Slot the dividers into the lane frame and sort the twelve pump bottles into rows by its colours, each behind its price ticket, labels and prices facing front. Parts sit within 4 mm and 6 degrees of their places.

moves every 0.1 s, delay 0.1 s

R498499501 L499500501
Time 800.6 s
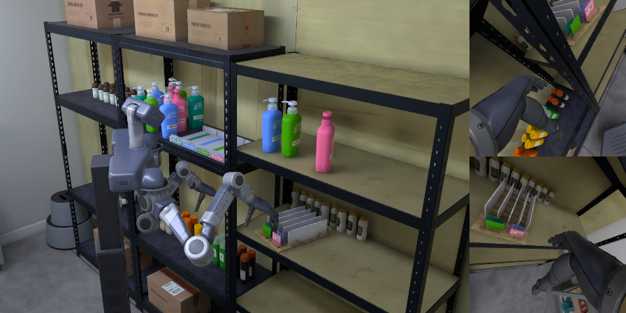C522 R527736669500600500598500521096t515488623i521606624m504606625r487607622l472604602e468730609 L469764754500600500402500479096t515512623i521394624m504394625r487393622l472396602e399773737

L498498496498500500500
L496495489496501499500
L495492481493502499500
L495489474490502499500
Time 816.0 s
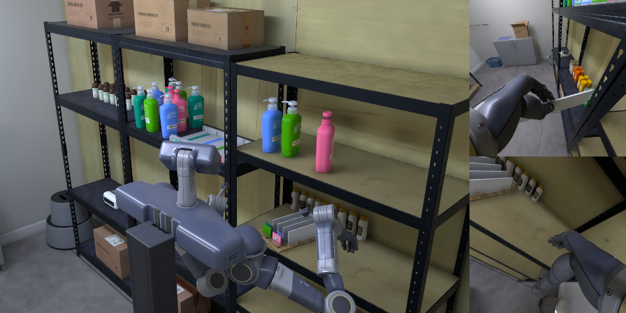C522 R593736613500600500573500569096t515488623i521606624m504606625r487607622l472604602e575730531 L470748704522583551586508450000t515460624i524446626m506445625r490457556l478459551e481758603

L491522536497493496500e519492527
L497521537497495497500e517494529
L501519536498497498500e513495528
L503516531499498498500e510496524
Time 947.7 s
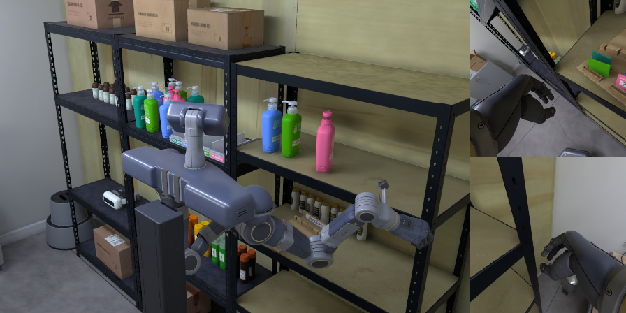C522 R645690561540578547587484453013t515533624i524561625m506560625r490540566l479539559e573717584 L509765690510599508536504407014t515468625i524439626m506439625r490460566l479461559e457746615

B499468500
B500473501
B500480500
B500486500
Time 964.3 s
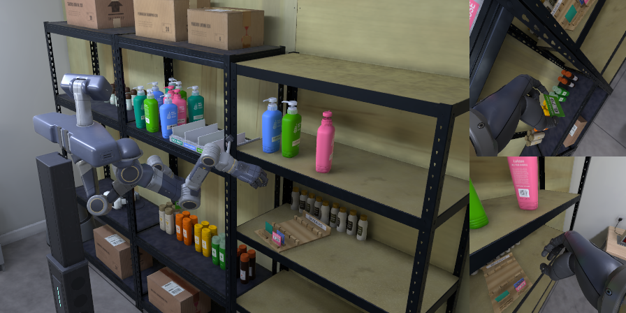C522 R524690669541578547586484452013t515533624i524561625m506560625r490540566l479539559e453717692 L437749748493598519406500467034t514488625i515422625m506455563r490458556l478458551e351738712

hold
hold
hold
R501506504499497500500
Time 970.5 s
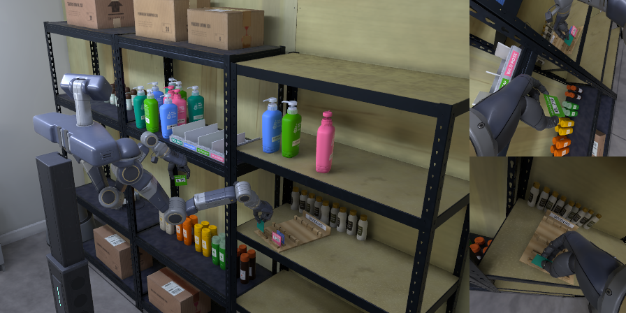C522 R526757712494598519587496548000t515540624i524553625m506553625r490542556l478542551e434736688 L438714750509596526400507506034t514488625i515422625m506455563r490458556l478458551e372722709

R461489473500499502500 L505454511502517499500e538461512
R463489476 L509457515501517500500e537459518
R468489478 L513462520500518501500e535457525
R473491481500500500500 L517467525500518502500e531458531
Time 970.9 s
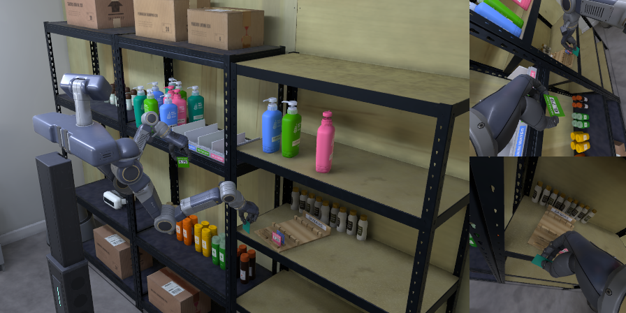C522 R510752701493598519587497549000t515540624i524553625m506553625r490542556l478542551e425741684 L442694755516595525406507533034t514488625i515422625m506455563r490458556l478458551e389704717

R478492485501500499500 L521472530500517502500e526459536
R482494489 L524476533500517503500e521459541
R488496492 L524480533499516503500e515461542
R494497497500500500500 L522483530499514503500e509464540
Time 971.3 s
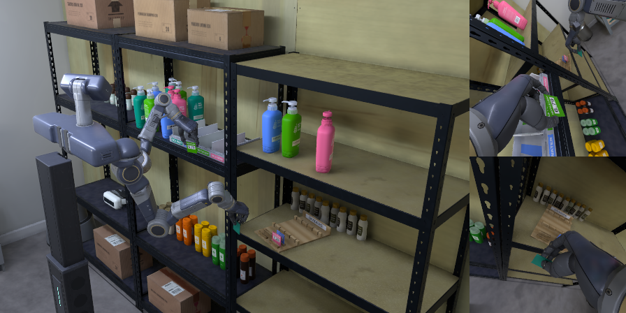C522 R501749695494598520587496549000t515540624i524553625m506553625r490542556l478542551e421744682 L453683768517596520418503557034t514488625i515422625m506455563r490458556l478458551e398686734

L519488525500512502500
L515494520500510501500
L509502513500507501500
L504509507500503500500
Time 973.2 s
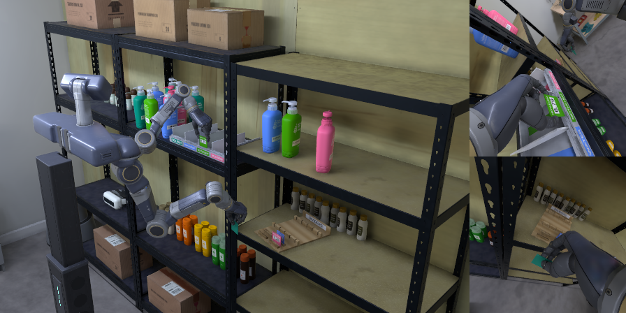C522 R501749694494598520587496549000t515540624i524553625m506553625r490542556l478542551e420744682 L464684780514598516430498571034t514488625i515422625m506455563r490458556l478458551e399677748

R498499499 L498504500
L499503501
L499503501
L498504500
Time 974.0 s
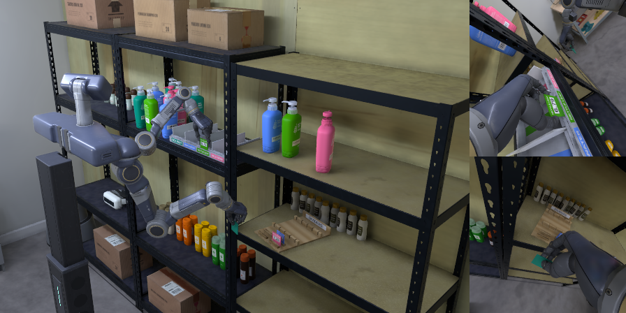C522 R501749694494598520587496549000t515540623i524553625m506553625r490543556l478542551e420744681 L464687780513598516430498571034t514488625i515422625m506455563r490458556l478458551e399679748

hold
L498503500
L498506500
L498506500
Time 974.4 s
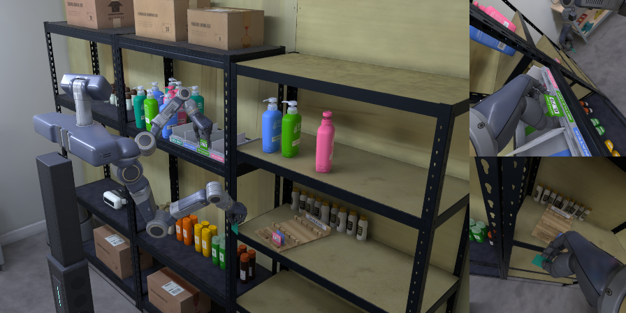C522 R501749694494598520587496549000t515540623i524553625m506553625r490543556l478542551e420744681 L464688780513598516430498571034t514488625i515422625m506455563r490458556l478458551e399680748

L497505500
hold
hold
L498500500
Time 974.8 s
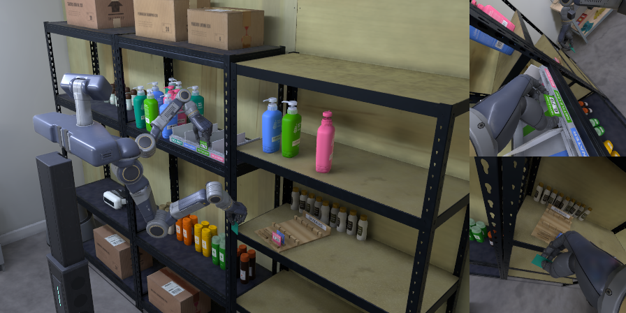C522 R501749694494598520587496549000t515540623i524553625m506553625r490543556l478542551e420744681 L464689780513598516430498571034t514488625i515422625m506455563r490458556l478458551e399681748

hold
Lt501490499i501509499
Lt500497500i500503500
Lt500501500i500499500
Lt500502500i500498500
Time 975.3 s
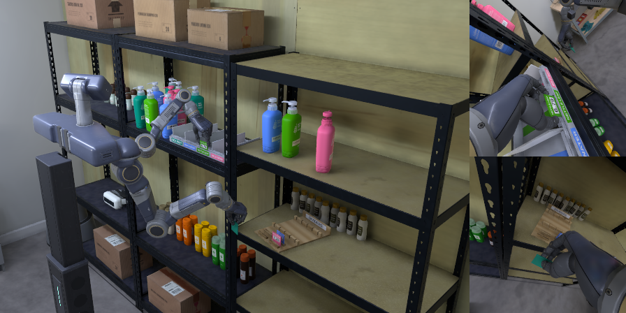C522 R501749694494598520587496549000t515540623i524553625m506553625r490543556l478542551e420744681 L464690780513598516430498571035t514488625i515421625m506455563r490458556l478458551e399681748

Lt500503500i500497500
Lt500504500i500496500
Lt500504500i500494500m500501505r500500503l500502504
Lt500502500m500502507r500501504l500501503
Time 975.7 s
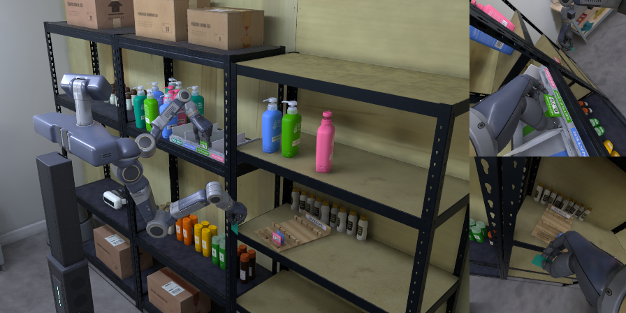C522 R501749694494598520587496549000t515540623i524553625m506553625r490543556l478542551e420744681 L464690780513598516430498571042t514493625i515416625m506455564r490458557l478459551e399681748

Lt501500500m500502508r500502507l501502506
Lm500500506r500501504
Lm500499504r500500504l500500503
Lr500500502l500500502
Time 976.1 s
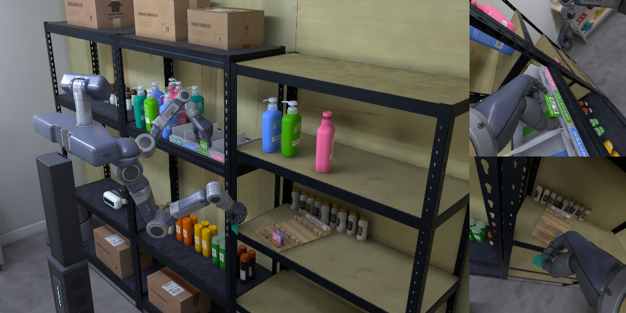C522 R501749694494598520587496549000t515540623i524553625m506553625r490543556l478542551e420744681 L464690780513598516430498571043t515493625i515414625m506457573r490459563l479461557e399681748

Lr500500502l500500502
Lm500500501r500500502
Lr500500502
Lr500501501
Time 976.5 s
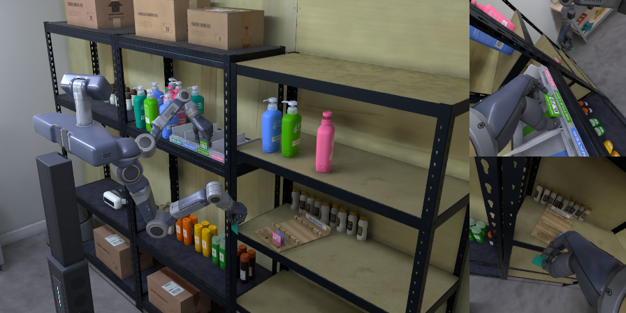C522 R501749694494598520587496549000t515540623i524553625m506553625r490543556l478542551e420744681 L464690780513598516430498571043t515493625i515414625m506456574r490459565l478461559e399681748

L497498499
L494495496
L492492494
L493486495
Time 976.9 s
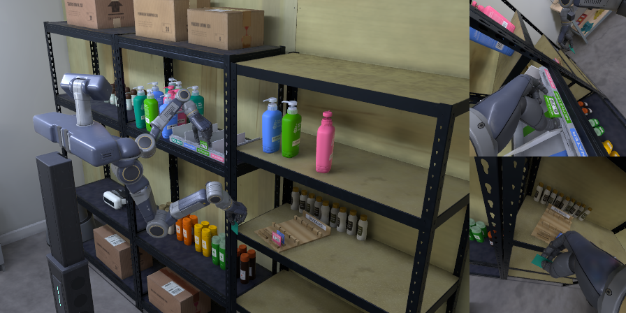C522 R501749694494598520587496549000t515540623i524553625m506553625r490543556l478542551e420744681 L462688779513598516430498571043t515493625i515414625m506456574r490460566l478461559e399681746

R498499501 L494483496
R493496507 L491491496499498498500
R488491514 L487502494499496496500e499513485
R482487521501499499500 L482512491499493494500e498523477
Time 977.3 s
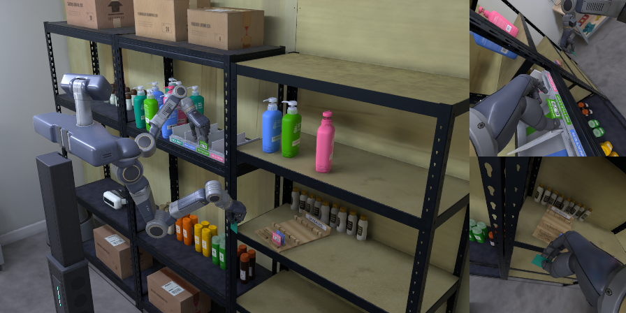C522 R498747697494598520587496548000t515540623i524553625m506553625r490543556l478542551e419744682 L459685776516597515428501569043t515493625i515414625m506456574r490460566l478461559e399682743

R478485526501498499500 L477518488498491492500e494533472
R474482532 L471523487498490491500e489540469
R471479536501499500500 L467526488498488490500e484542468
R470479537502498500500 L463529495497487490500e481541473
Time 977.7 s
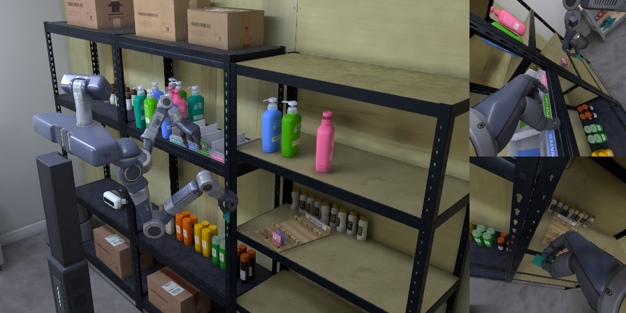C522 R488740711494598521586494550000t515540623i524553625m506553625r490543556l478542551e415745683 L448695771527595516419514556043t515493625i515414625m506456574r490460566l478461559e394699729

R470479538502498499500 L461531503496487491500
R470478538501498499500 L460531511495487492500
R470478538501497500500 L460530517495488493500
R470479538502497500500 L461528522495489494500e485521498
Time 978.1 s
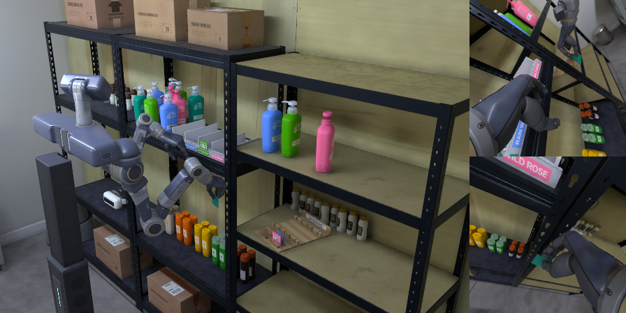C522 R475730728494597523584492553000t515540623i524553625m506553625r490543556l478542551e413744688 L432708775537592516412529538043t515493625i515414625m506456574r490460566l478461559e385715723

R470479538502498499500 L462527524495489495500e488516502
R470478537502497499500 L462526526494489496500e491514507
R470479537502496500500 L463526527494490496500e495511511
R470479537502496500500t501512496 L464526527494491496500e497509514
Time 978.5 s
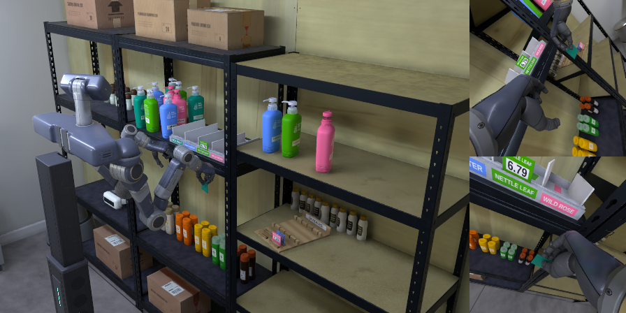C522 R463721745494597525582490557000t515540623i524553625m506553625r490543556l478542551e413741695 L416720787541590514410538520043t515493625i515414625m506456574r490460566l478461559e381721725

R471478537502496499500 L464526528494491496500e498508518
R471477537502496499500 L464525528493491496500e499507522
R471477537501496500500 L464525528492491496500e499506526
R472476537501497500500 L464525528492491496500e492512529
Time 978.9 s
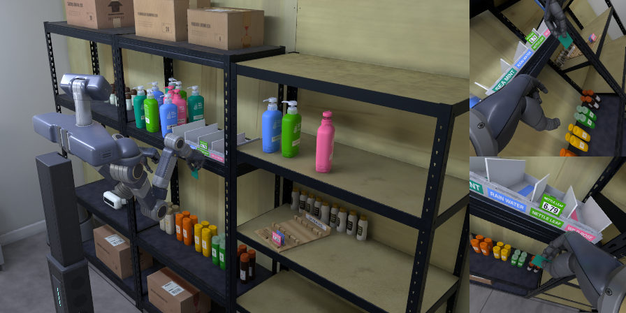C522 R450711763494596527578488561000t515539624i524553625m506553625r490543556l478542551e413735707 L400732800546588510411546503043t515493625i515414625m506456574r490460566l478461559e380725734

R473475536501497500500 L464525528491492496500e480523530
R473474536501498500500 L464525528490492497500e470528529
R473473536501499500500 L464525528489492498500e465526527
R474472535 L463525528488491498500e464523524
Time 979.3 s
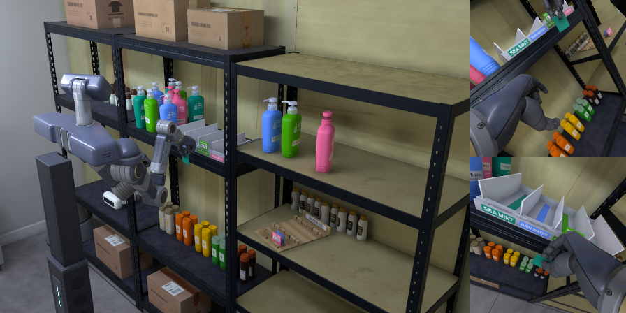C522 R439700780493596528576487563000t515539624i524553625m506553625r490543556l478542551e411725719 L385743813549587502414549484043t515493625i515414625m506456574r490460566l478461559e368735748

R476472534500499500500 L463524527488489497500e465519520
R477472535 L463523526489488498500e467515516
R478471535500500500500 L464522526490487499500e469512515
R482472535499500501500 L466521524491487498500e478507515
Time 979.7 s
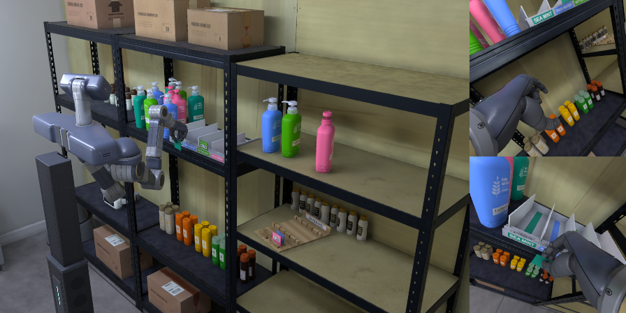C522 R428687796493596526576488564000t515539624i524553625m506553625r490543556l478542551e408710731 L368754826552585496421546461043t515493625i515414625m506456574r490460566l478461559e353742756

R485475534499499501500 L468519522492488498500
R491480530498498501500 L473515519493490499500
R499486527498498501500 L478512515494491500500
R507492524497498501500 L483509511496493500500
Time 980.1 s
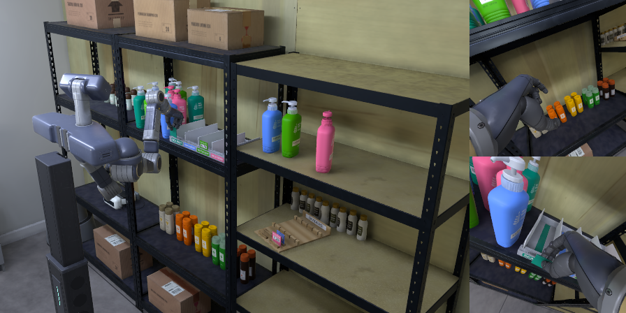C522 R424678811491597522575492566000t515539624i524553625m506553625r490543556l478542551e406695737 L356762835555583494429542443043t515493625i515414625m506456574r490460566l478461559e350742764

R511498519497497501500 L487507507497495500500
R509506511 L493503503
R505511504500499500500
R502508500 L500499498
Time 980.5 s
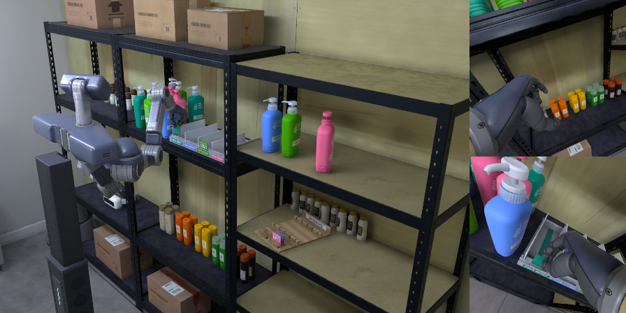C522 R428681818489598519573495568000t515539624i524553625m506553625r490543556l478542551e407690738 L352764838555583494432541439043t515493625i515414625m506456574r490460566l478461559e349741767

R501502498500500500500
R500499497
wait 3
R501500497 L501499498
R502500496 L502498497
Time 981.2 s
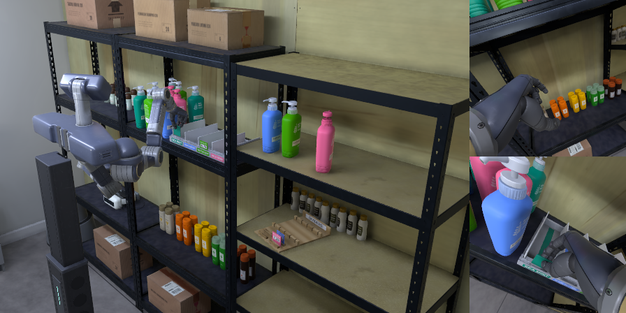C522 R428681818489598518573495568000t515539624i524553625m506553625r490543556l478542551e407691738 L352764838555583494432541439043t515493625i515414625m506456574r490460566l478461559e349741767

hold
hold
hold
L500499498
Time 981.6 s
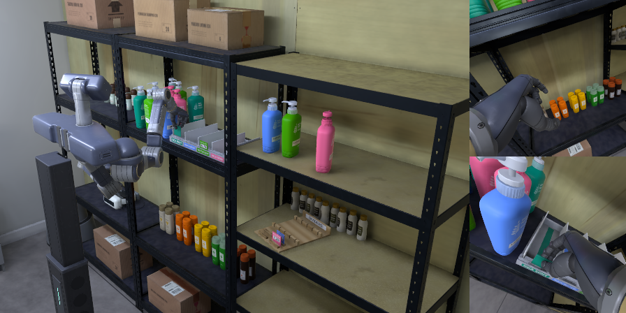C522 R428681817489598518573495568000t515539624i524553625m506553625r490543556l478542551e408691738 L353764837555583494432541439043t515493625i515414625m506456574r490460566l478461559e349741766

hold
R499501497501500499500
R499503497501499499500
R499504498501499499500
R499503498502499499500
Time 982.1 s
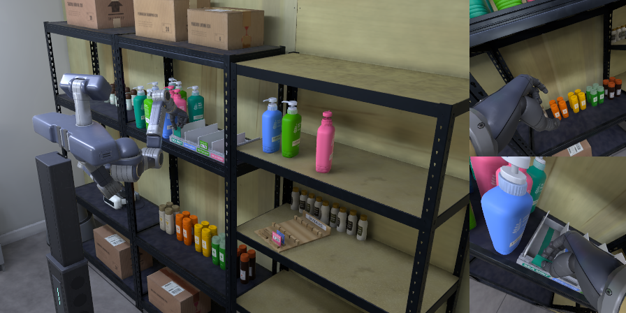C522 R428683817490598519572494569000t515539624i524553625m506553625r490543556l478542551e408693738 L353764837555583494432541439043t515493625i515414625m506456574r490460566l478461559e349741766

R499504498
R500505498500500500500
R501504499
R502503499
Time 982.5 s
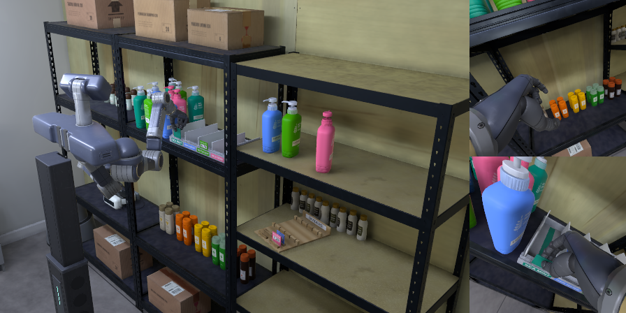C522 R428685818491598520572493569000t515539624i524553625m506553625r490543556l478542551e407695737 L353764837555583494432541439043t515493625i515414625m506456574r490460566l478461559e349741766

R501503499
R500503498
hold
hold
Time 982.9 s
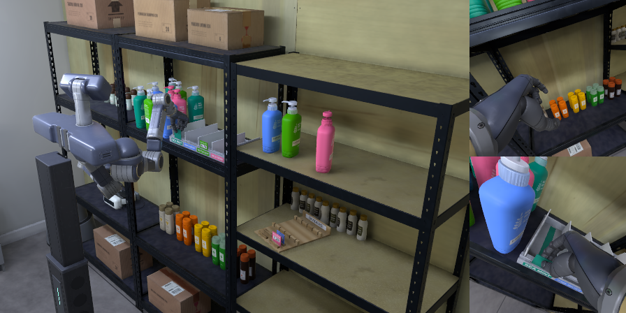C522 R428686818491598520572493569000t515539624i524553625m506553625r490543556l478542551e407696737 L353764837555583494432541439043t515493625i515414625m506456574r490460566l478461559e349741766

hold
R500503498
R500507498
R500507498
R500505498
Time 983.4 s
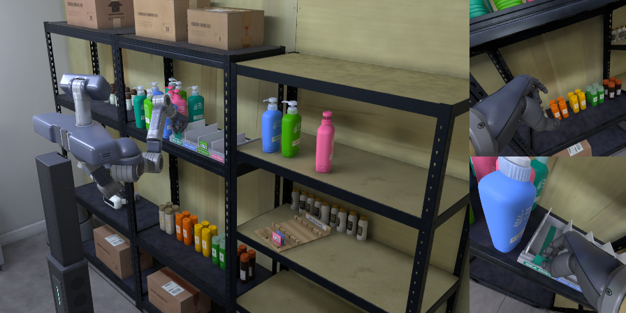C522 R428689818491597520572493569000t515539624i524553625m506553625r490543556l478542551e407698736 L353764837555583494432541439043t515493625i515414625m506456574r490460566l478461559e349741766

R500503497
hold
hold
hold
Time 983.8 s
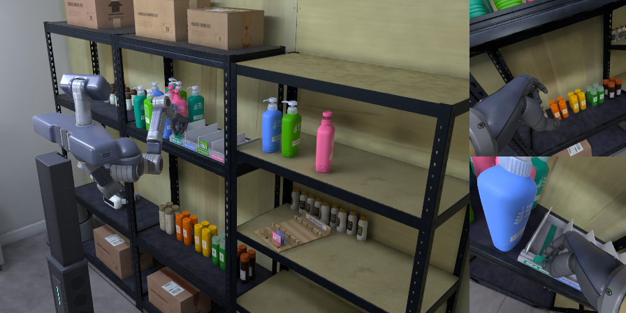C522 R428689818491598520572493569000t515539624i524553625m506553625r490543556l478542551e407699736 L353764837555583494432541439043t515493625i515414625m506456574r490460566l478461559e349741766

Rt500509497i499496498m500495497
Rt500503499i500499499m500498499
Rt500499500i500501500m500501500
Rt500498500i500502500m500502500
Rt500497500i500503500m500503500
Rt500496500i500504500m500504500
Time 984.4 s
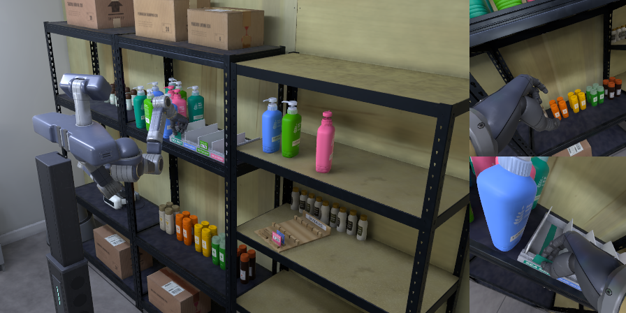C522 R428690818491598520572493569003t515537624i524555625m506555625r490543556l478542551e407699736 L353764837555583494432541439043t515493625i515414625m506456574r490460566l478461559e349741766

Ri500504500m500504500
Ri500504500m500504500r500500503l500500503
Rm500503500r500499504l501498505
Rt500499500r500498507l501497506
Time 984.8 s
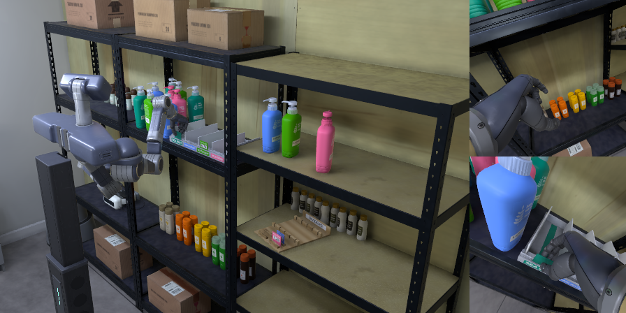C522 R428690818491598520572493569011t515534624i524560625m506560625r490543558l478542553e407699736 L353764837555583494432541439043t515493625i515414625m506456574r490460566l478461559e349741766

Rl500499503
Rr500500503l500500502
Rr500500502l500500502
Rr500500502
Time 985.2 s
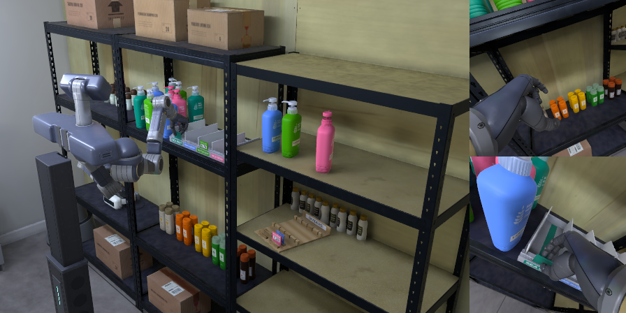C522 R428690818491598520572493569012t515533624i524560625m506560625r490541563l478540557e407699736 L353764837555583494432541439043t515493625i515414625m506456574r490460566l478461559e349741766

hold
R500498498r500499501l500500501
R499493498r500499501
R499487498l500499501
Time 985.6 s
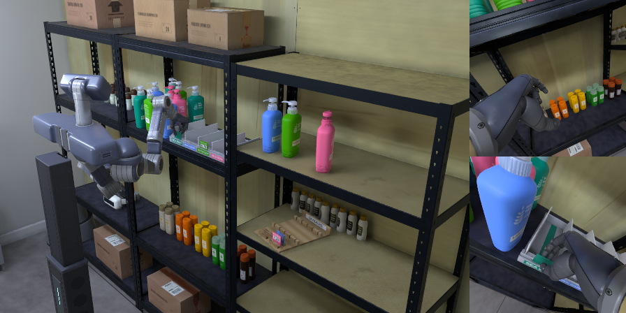C522 R428688818491597520572493569012t515533624i524560625m506560625r490541565l478540559e407698736 L353764837555583494432541439043t515493625i515414625m506456574r490460566l478461559e349741766

R499482496
R499481493501500499500
R501486485502501498500
R503492475502502497500
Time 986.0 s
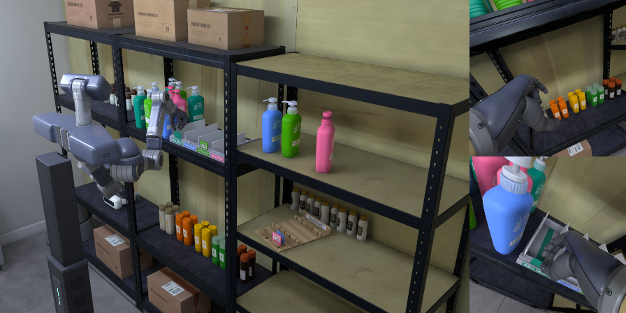C522 R428681815492597522572490569012t515533624i524560625m506560625r490540566l478539560e408695737 L353764837555583494432541439043t515493625i515414625m506456574r490460566l478461559e349741766

R507498465503503495500
R510502458503503495500l501500500
R514509455503503496500
R519516455502503497500
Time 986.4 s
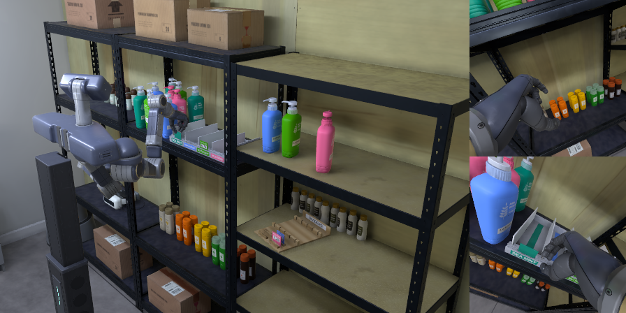C522 R432682798500596527574482564012t515533624i524560625m506560625r490540566l479539560e410707732 L353764837555583494432541439043t515493625i515414625m506456574r490460566l478461559e349741766

R522522456502503498500
R524525458502504499500
R525527459501505500500
R525527460501506501500
